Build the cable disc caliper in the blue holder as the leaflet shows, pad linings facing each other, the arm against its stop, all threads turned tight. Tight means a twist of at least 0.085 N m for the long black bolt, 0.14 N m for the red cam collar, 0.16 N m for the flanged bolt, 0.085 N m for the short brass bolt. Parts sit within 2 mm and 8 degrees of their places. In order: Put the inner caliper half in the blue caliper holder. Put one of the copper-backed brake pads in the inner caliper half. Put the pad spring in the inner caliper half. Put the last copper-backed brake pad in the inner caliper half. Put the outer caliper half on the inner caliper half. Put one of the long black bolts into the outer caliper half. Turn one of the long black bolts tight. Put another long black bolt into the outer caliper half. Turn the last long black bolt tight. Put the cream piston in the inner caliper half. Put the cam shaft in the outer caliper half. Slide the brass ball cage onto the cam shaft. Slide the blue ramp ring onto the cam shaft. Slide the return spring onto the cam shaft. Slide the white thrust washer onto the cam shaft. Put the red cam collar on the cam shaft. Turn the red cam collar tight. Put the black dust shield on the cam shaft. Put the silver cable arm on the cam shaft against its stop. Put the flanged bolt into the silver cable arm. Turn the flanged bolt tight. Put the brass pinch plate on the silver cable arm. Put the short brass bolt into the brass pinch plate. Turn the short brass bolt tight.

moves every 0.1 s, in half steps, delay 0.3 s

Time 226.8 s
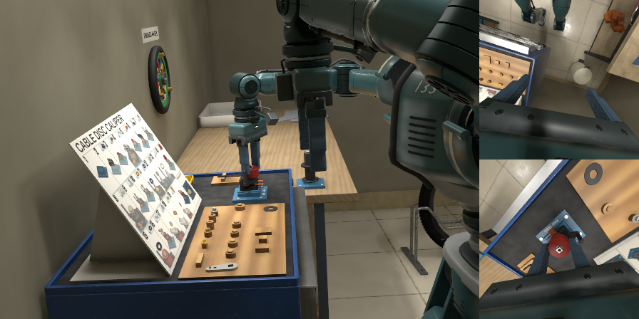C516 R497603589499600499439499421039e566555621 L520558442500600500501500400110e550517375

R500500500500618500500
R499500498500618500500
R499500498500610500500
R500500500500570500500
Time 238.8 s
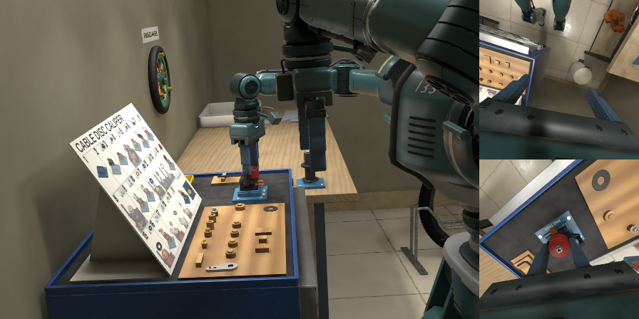C516 R497604589499600499456499410039e566555621 L520558442500600500501500400110e550517375

R500500500500558500500
R500500500500558500500
R500500500500558500500
R500500500500558500500
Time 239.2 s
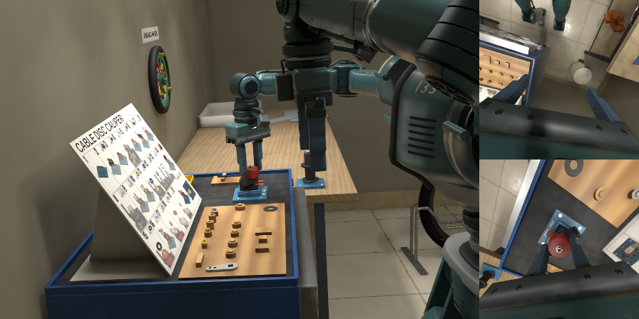C516 R497604589499600500423499437039e566554621 L520558442500600500501500400110e550517375

R500500500500558500500
R500498500500558500500
R500498500500558500500
R500498500500556500500
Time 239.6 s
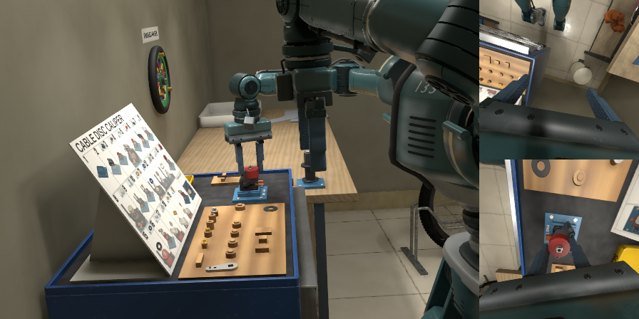C516 R496604589499600500403499475039e566554621 L520558442500600500501500400110e550517375

R500498500500556500500
R500498500500558500500
R500498500500558500500
R500498500500556500500
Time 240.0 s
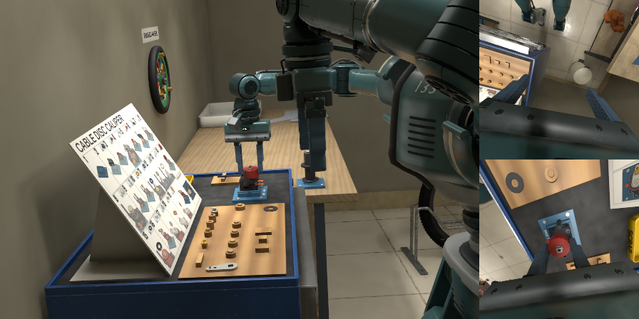C516 R496604589499600500402499518039e566555621 L520558442500600500501500400110e550517375

R500498500500544500500
R500498500500522500500
R500500500500498500500
hold
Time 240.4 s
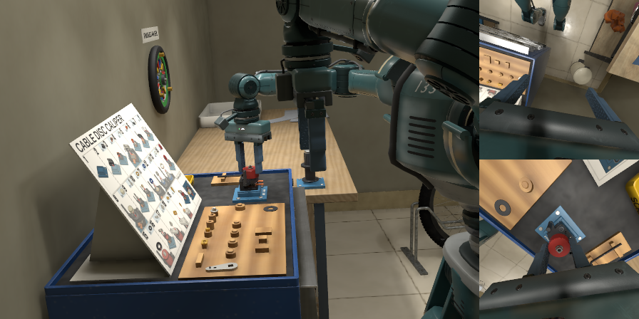C516 R496604589499600499417500556039e565555621 L520558442500600500501500400110e550517375

hold
hold
hold
R500500497500504500500
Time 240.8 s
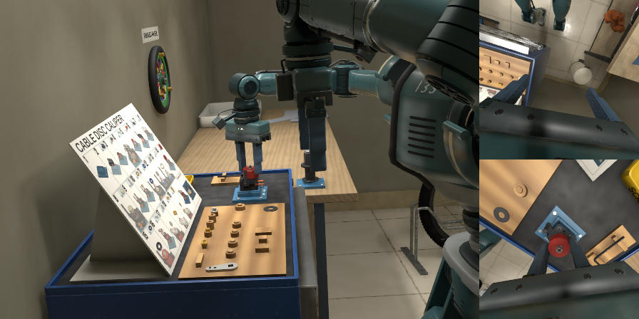C516 R496604589499600500421500562039e565555621 L520558442500600500501500400110e550517375

R499500498500506500500
R499500498500504500500
hold
hold
hold
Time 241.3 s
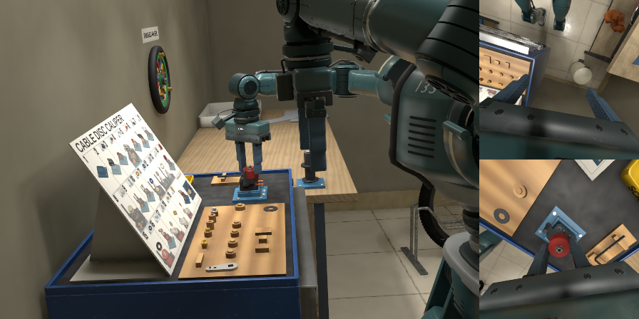C516 R496604589499600500423500564039e565555621 L520558442500600500501500400110e550517375

hold
R500500500500454500510
R502500499500406500505
R502500499500388500500
R501500502499388498500
R501500502499388498500
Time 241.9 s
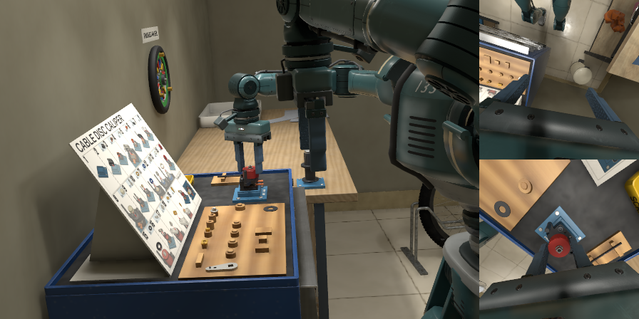C516 R496604588499600500411499545047e565555621 L520558442500600500501500400110e550517375

R500500500500386500500
R501500502500388500500
R501500502500388500500e501494502
R501500502500386500500
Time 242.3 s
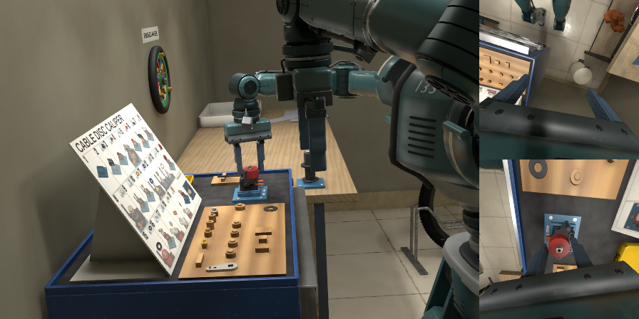C516 R496604588500600499407499464044e565555621 L520558442500600500501500400110e550517375

R500500500500394500500
R500500500500434500500
R500500500500476500500
hold
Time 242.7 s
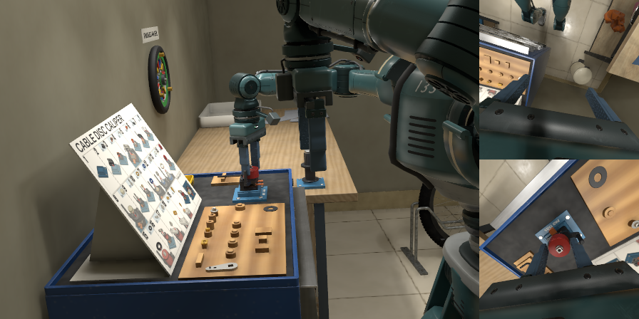C516 R497604589499600499464499407044e566555621 L520558442500600500501500400110e550517375

R500500500
R500500500500500500490
hold
hold
hold
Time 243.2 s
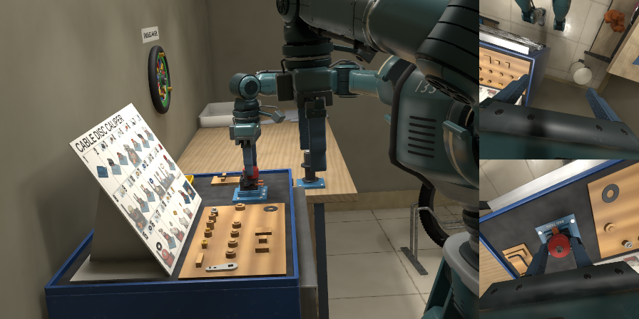C516 R497604589499600499483499401044e566555621 L520558442500600500501500400110e550517375

R500500500500504500500
R500500500500524500494
R500500500500546500500
R500500500500556500500
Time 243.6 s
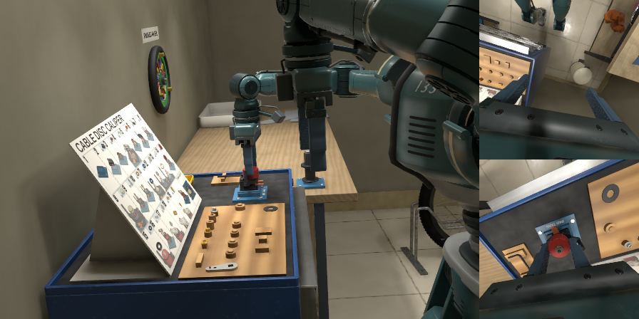C516 R497604589499600499483499401039e566555621 L520558442500600500501500400110e550517375

R500500500500488500500
hold
hold
hold
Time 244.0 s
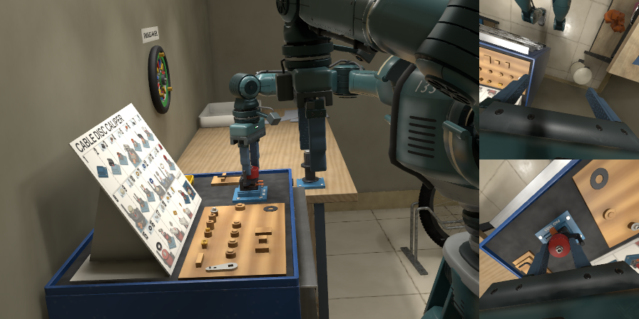C516 R497604589499600499457499410039e566555621 L520558442500600500501500400110e550517375

hold
R500500500500512500500
R498500501500524500500
R498500501500520500500
hold
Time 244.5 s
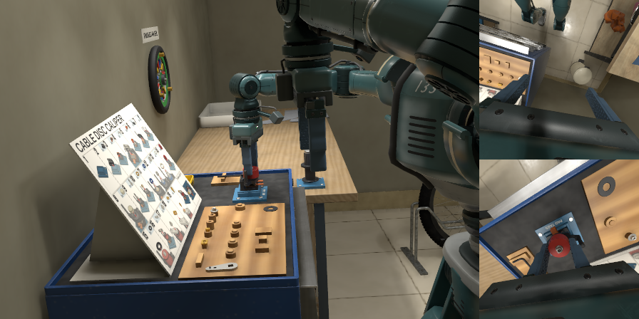C516 R497604589499600499472499404039e566555621 L520558442500600500501500400110e550517375

hold
hold
hold
R500500500500512500500
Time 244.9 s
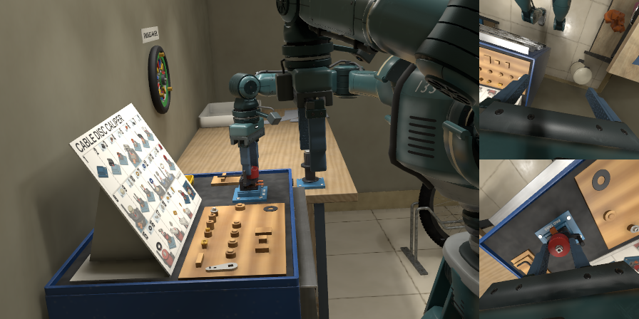C516 R496604589499600499461499408039e566555621 L520558442500600500501500400110e550517375

R500500500500524500500
R500500500500518500500
hold
R500500500500502500500
hold
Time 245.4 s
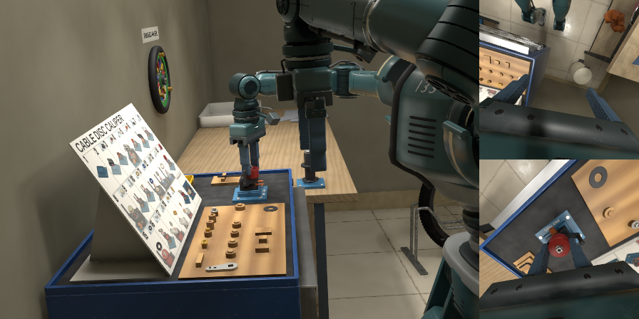C516 R497604589499600499453499412039e566556621 L520558442500600500501500400110e550517375

hold
R500500500500514500500
R500500500500524500500
R500500500500518500500
hold
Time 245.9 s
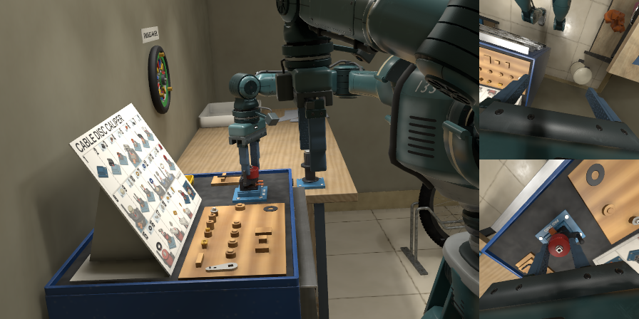C516 R497604589499600499450499413039e566556621 L520558442500600500501500400110e550517375

hold
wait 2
R500500500500502500510
R500500500500502500505
hold
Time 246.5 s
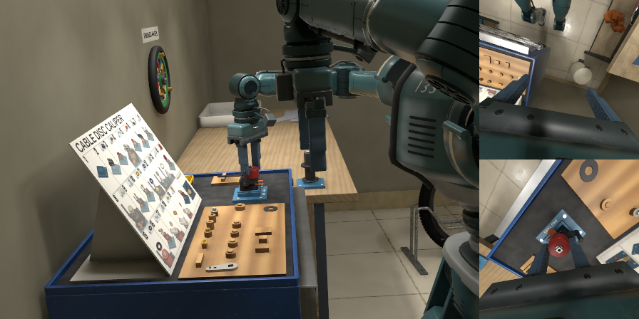C516 R497604589499600499442499419039e566556621 L520558442500600500501500400110e550517375

hold
hold
hold
hold
